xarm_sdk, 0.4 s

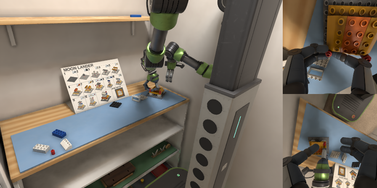R 361 -166 173, 0 0 -100, -52 85 0, 49, tips 0 -34 130, 12 32 131, -12 32 131. L 511 -125 45, 12 7 -99, -91 -40 -14, 5, tips 0 12 127, 12 -11 126, -12 -10 129. Base. Camera -396 727 626, 69 -58 -44, -63 -77 3
right.set_servo_cartesian([360.6, -166.4, 172.5, 179.9, -0.1, -148.5])
right.set_gripper_position(330)
right.move_thumb(0.0, -33.9, 130.0)
right.move_index(11.5, 32.3, 131.3)
right.move_middle(-11.5, 31.9, 131.3)
left.set_servo_cartesian([511.0, -125.2, 44.6, -171.9, 0.7, -66.0])
left.set_gripper_position(37)
left.move_thumb(0.0, 11.6, 127.3)
left.move_index(11.5, -11.4, 126.2)
left.move_middle(-11.5, -10.4, 129.5)
base.move(0.0, 0.0, 0.0)

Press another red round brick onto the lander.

right.set_servo_cartesian([361.7, -166.9, 172.4, 179.9, -0.1, -148.5])
right.set_gripper_position(332)
right.move_thumb(0.0, -34.0, 129.8)
right.move_index(11.5, 32.5, 131.7)
right.move_middle(-11.5, 31.5, 130.7)
left.set_servo_cartesian([511.4, -124.0, 44.7, -172.0, 0.8, -66.0])
left.set_gripper_position(40)
left.move_thumb(0.0, 12.7, 127.3)
left.move_index(11.5, -12.4, 126.3)
left.move_middle(-11.5, -11.4, 129.5)
base.move(0.0, 0.1, 0.0)
